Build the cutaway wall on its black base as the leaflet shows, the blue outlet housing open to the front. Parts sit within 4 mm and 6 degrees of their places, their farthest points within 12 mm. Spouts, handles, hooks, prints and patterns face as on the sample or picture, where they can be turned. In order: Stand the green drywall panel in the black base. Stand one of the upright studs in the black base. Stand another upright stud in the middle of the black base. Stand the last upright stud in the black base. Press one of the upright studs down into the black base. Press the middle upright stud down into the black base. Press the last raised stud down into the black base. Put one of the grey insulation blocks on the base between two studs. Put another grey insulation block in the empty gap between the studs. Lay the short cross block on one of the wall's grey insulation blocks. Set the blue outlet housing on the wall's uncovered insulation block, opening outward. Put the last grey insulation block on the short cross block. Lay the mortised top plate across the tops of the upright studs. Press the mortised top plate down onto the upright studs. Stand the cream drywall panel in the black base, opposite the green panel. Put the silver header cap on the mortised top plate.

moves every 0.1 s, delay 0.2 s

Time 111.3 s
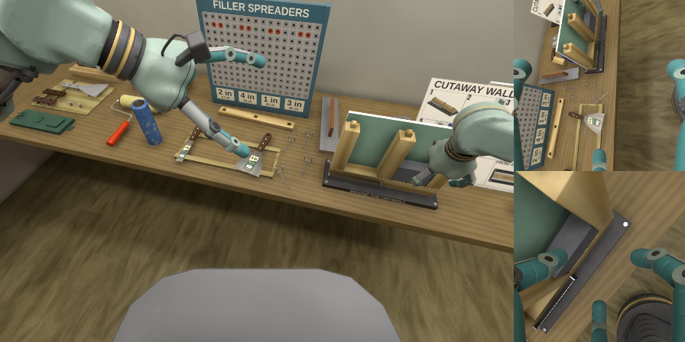C552 R617634349529592527490531406074t500455646i539522647m461522646e636564275 L490567332571567521520510402142t500582647i571459647m429459647e390565309 E500552

R538503466491513500500
R536502475493519505500
R533501482494521508500
R530500488496522510500
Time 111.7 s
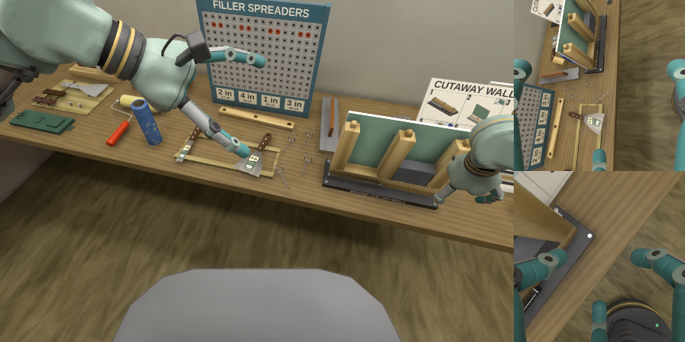C552 R627635337536592517487522403074t500455646i539522647m461522646e639563267 L490567332571567521520510402142t500582647i571459647m429459647e390565309 E500552

R528500493497522511500
R525500497498521512500
R522500500499519512500
R517500501500516510500
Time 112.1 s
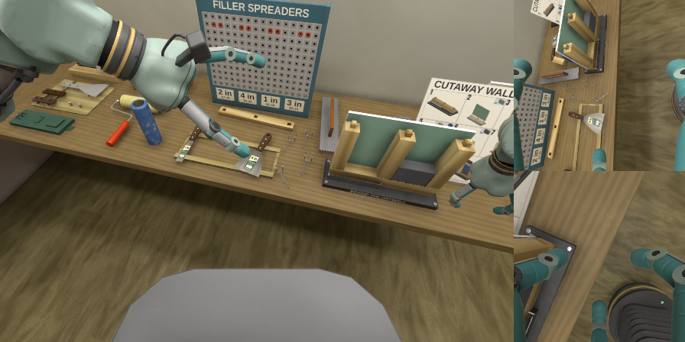C552 R637636333528596505463515408074t500455646i539522647m461522646e640562264 L490567332571567521520510402142t500582647i571459647m429459647e390565309 E500551

R512500501500512508500
R507499500500508505500
hold
hold
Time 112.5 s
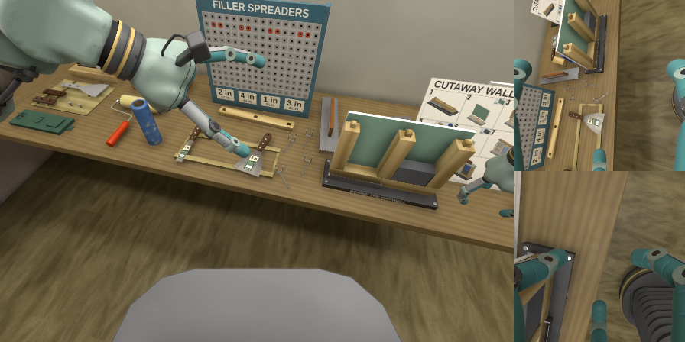C552 R642637333518598500447510416074t500455646i539522647m461522646e640562264 L490567332571567521520510402142t500582647i571459647m429459647e390565309 E500552

hold
hold
B500499500
B498493503
B494483507
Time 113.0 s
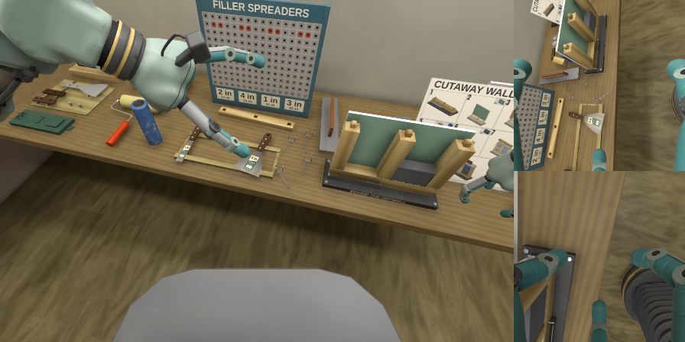C552 R643637333516599500445509417074t500455646i539522647m461522646e640562265 L490567332571567521520510402142t500582647i571459647m429459647e390565309 E500552

B489470512
B485458516
B482449519
B481444521
